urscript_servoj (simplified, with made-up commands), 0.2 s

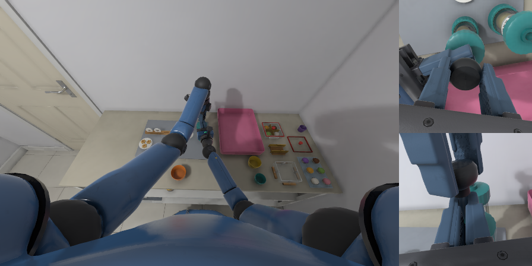R joints -26 7 84 -80 -16 -100, 658 -2 183, 98 18 -4, 18 -98 0, 9. L joints -20 51 58 0 -109 -92, 658 -1 228, 0 0 -100, 93 -38 0, 37. Torso joints 718. Base. Camera 103 2 834, 58 2 -81, 3 -100 0
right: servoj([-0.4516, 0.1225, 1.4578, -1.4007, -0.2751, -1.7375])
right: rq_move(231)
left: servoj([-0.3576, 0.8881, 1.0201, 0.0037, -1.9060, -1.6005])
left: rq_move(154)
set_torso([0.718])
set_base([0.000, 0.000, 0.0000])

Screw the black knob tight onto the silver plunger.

right: servoj([-0.4510, 0.1230, 1.4576, -1.3962, -0.2743, -1.7438])
right: rq_move(255)
left: servoj([-0.3581, 0.8864, 1.0189, 0.0042, -1.9053, -2.0711])
left: rq_move(254)
set_base([0.000, 0.000, -0.0001])
